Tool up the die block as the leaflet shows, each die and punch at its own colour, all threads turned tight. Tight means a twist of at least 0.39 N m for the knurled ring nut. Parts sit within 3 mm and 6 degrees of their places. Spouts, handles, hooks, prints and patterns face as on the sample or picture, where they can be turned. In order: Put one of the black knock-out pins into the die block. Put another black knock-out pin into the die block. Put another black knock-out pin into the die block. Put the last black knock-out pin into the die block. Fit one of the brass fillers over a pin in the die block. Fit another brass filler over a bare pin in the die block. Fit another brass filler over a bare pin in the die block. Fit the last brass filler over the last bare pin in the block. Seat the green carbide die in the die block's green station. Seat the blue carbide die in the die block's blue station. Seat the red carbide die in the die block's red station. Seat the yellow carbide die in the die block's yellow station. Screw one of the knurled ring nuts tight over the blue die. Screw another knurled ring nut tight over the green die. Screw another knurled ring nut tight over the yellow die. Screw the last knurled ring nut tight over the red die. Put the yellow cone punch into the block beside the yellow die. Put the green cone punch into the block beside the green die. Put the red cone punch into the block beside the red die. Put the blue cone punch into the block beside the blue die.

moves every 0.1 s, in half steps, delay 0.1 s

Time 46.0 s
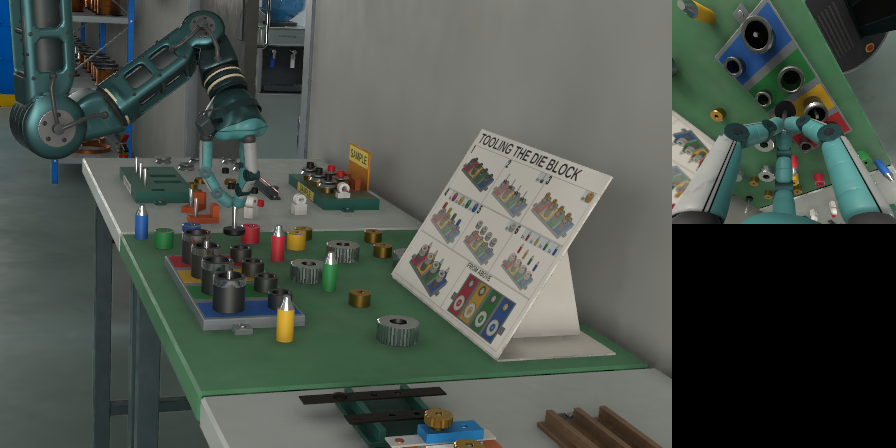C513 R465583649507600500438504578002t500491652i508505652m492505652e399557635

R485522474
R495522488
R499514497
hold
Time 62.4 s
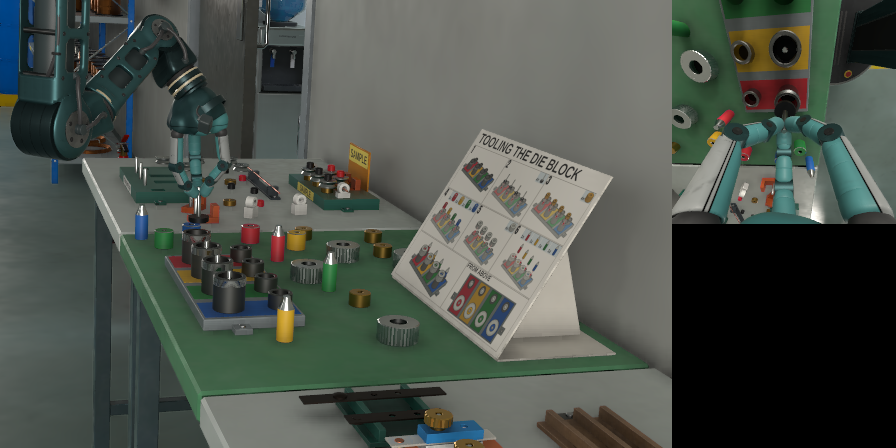C513 R450587683505600504404504527002t500491652i508505652m493504652e403556630

hold
hold
R500500500
R498504499
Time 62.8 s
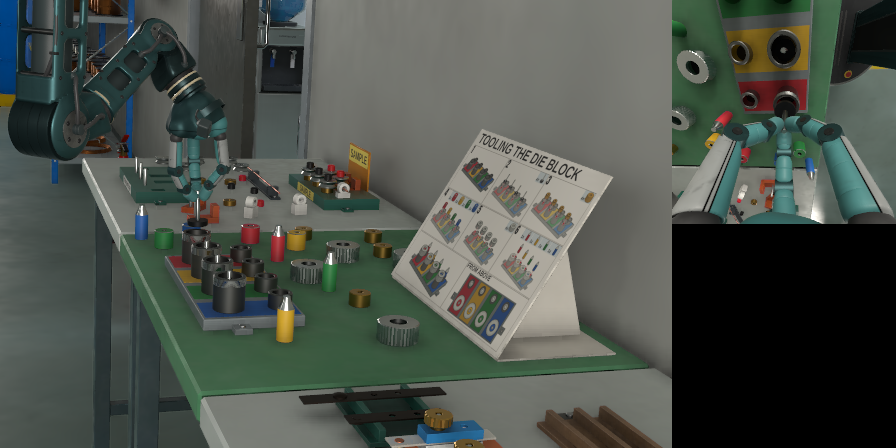C513 R449588682505600504404504527002t500491652i508505652m493504652e403556630

R497508497
R499512497
R500512500
R500512500
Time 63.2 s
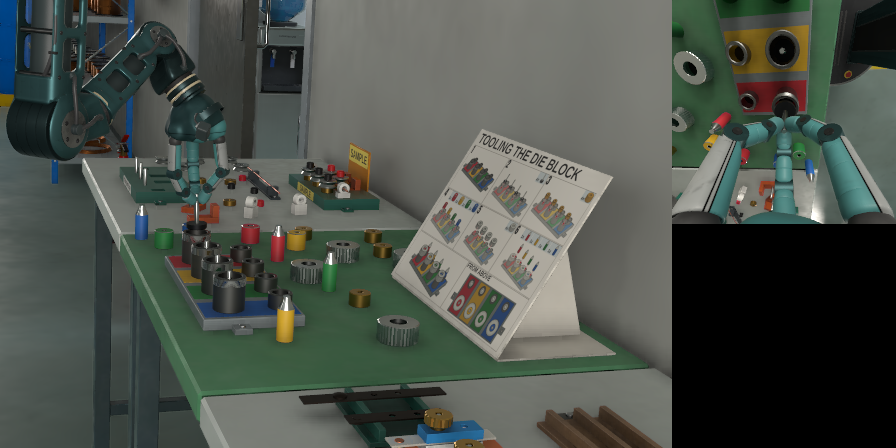C513 R449589682505600504404504527002t500491652i508505652m493504652e403556629

R500510500
R500512500
R500512500
R500512500
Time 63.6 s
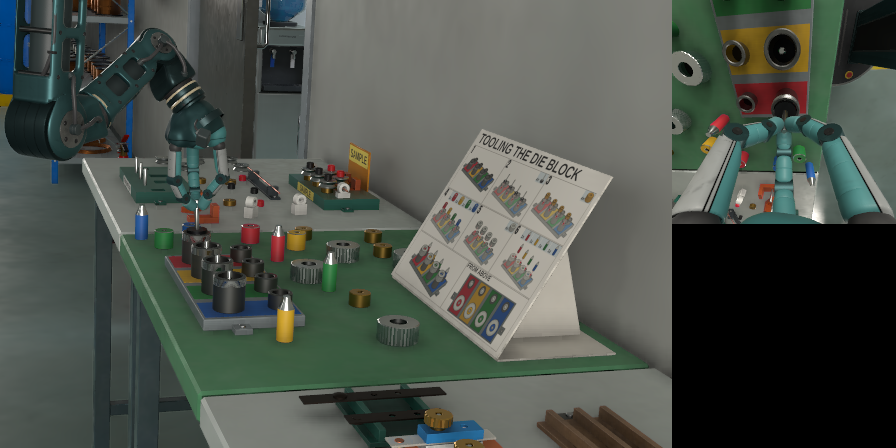C513 R449592682505600504404504527002t500491652i508505652m493504652e402556628

R500510500
R498510499
R498512499
R500512500
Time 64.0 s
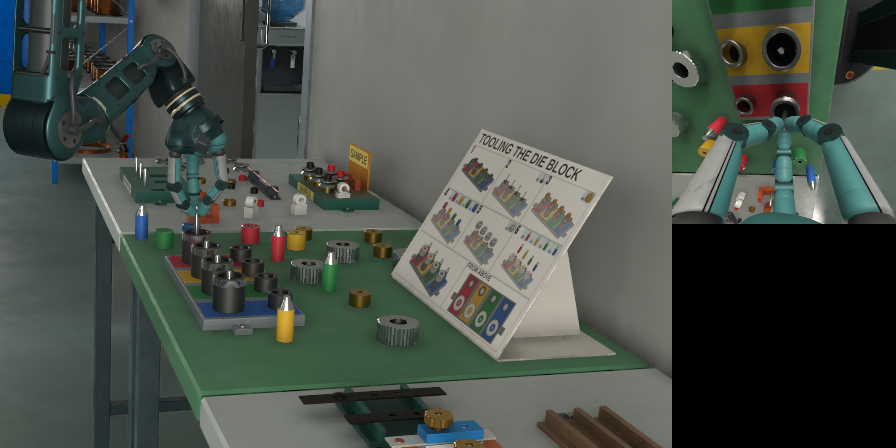C513 R449594682505600504404504527002t500491652i508505652m493504652e402556627

R500512500
R500510500
R500510500
R500510500
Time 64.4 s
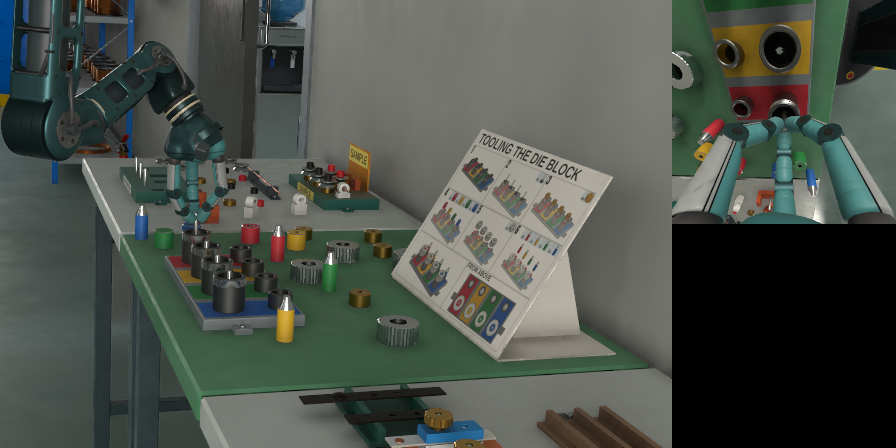C513 R449597682505600504404504527002t500491652i508505652m493504652e402556627

R500512500
R500512500
R500512500
R500510500
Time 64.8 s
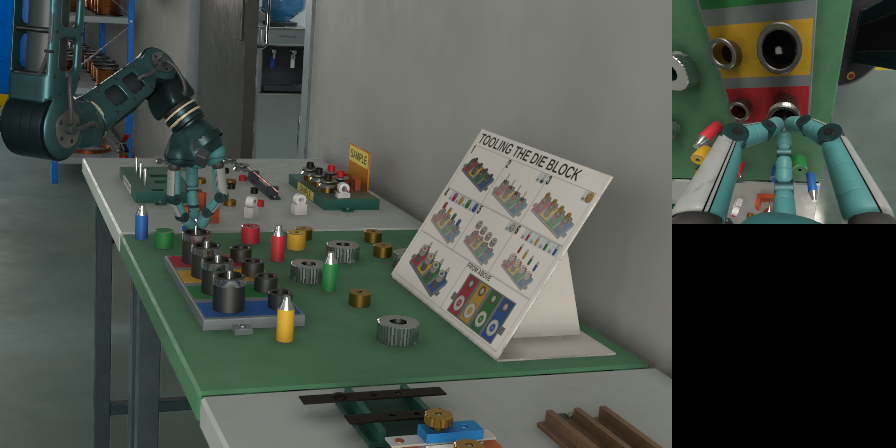C513 R449599682505600504404504527002t500491652i508505652m493504652e401556626

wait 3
Rt500509495i489493493m511494493
Rt500502499i498499499m502499499
R500498500t500499500i501500500m499500500
Rt500499500i501501500m499501500
Rt500498500i501501500m499501500
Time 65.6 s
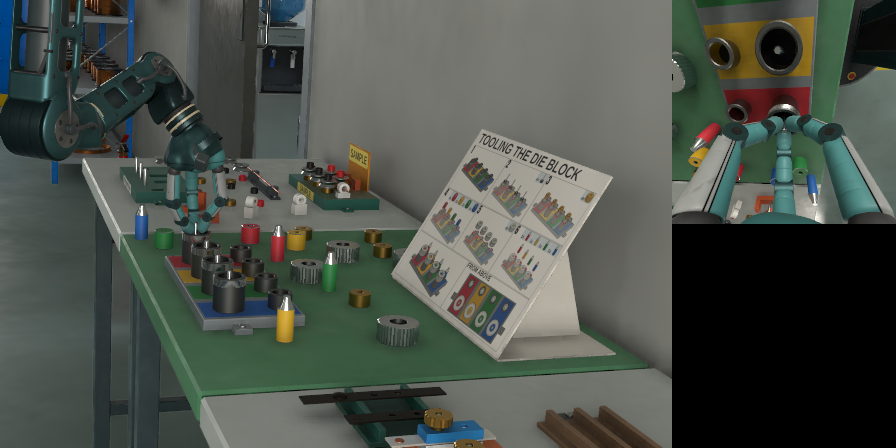C513 R449601682505600504404504527005t500489652i510506653m491505653e401556626

Rt500498499i502501499m498501499
Rt500493500i506503500m493504500
Rt500488500i510506500m489507500
Rt500484500i514508500m485508500
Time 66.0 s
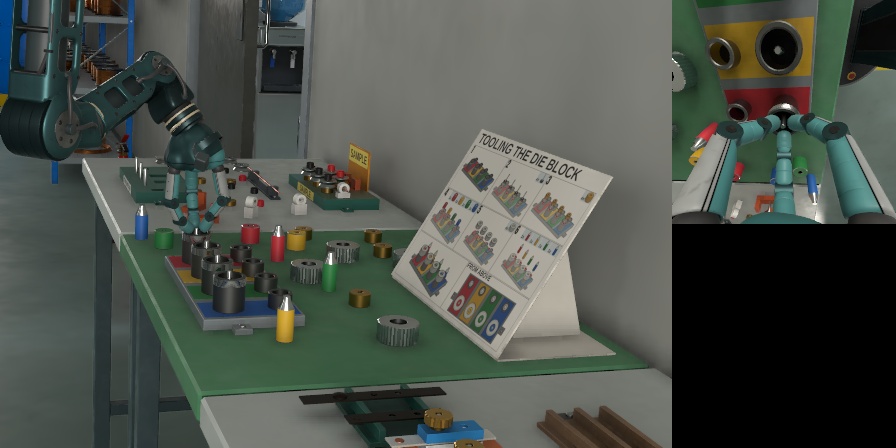C513 R449600682505600504404504527015t500484652i514508652m487508652e401556626

Rt500487500i513507500m488507500
Ri511507500
Ri505503500
Ri501501500
